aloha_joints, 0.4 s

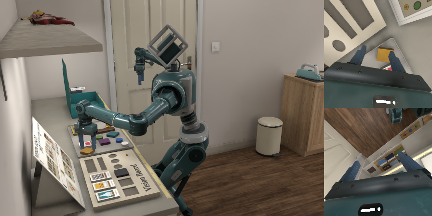R joints 125 88 -91 128 113 -115 45, 280 -360 204, 0 0 -100, 0 100 0, 110. L joints 68 69 -60 96 -97 100 93, 447 413 63, -1 1 -100, 93 -36 -1, 65. Torso joints 326. Base. Camera -56 1843 767, 8 -94 -33, -100 -8 -2
[1.186, 1.209, -1.051, 1.670, -1.692, 1.754, 1.617, 0.59, 2.175, 1.529, -1.596, 2.231, 1.970, -2.001, 0.789, 1.00, 0.326, 0.000, 0.000, 0.000]

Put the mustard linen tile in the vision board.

[1.202, 1.097, -1.057, 1.651, -1.719, 1.772, 1.781, 0.59, 2.175, 1.530, -1.596, 2.231, 1.970, -2.001, 0.788, 1.00, 0.326, 0.000, 0.000, 0.000]
